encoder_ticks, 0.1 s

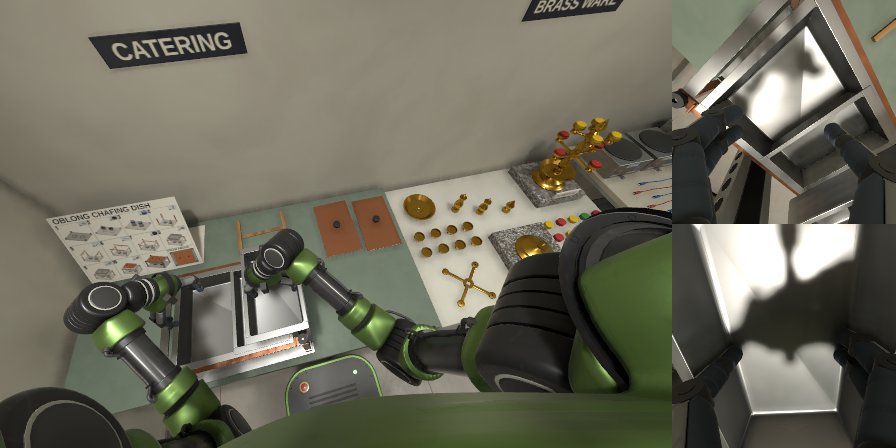R joints -39 4 108 29 -85 134, 387 99 272, 0 -1 -100, 0 -100 1, 95, tips 0 -53 148, 12 59 147, -12 60 147. L joints 32 -9 126 42 -102 118, 392 328 303, 2 -2 -100, 71 -70 3, 84, tips 0 51 145, 12 -50 147, -12 -50 147. Torso joints 835. Base. Camera 100 -16 1026, 51 -13 -85, -25 -97 0
1600,2091,3276,2383,1083,3574,95,0,-53,148,12,59,147,-12,60,147,2415,1950,3483,2521,884,3390,84,0,51,145,12,-50,147,-12,-50,147,835,0,0,2048

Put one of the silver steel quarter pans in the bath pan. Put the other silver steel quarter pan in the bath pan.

1526,2165,3181,2353,1138,3623,126,0,-91,133,12,91,133,-12,91,133,2463,1965,3479,2508,900,3427,84,0,51,146,12,-50,147,-12,-50,147,835,0,0,2048
